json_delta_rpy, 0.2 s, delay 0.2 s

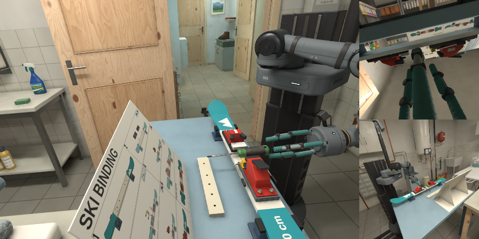R 411 195 74, 84 -54 -7, 44 74 -50, 49. Base. Camera 960 476 471, -49 -75 -45, -81 58 -7

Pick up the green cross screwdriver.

{"arm": {"position": {"x": 0.6, "y": 0.0, "z": 0.1}}}
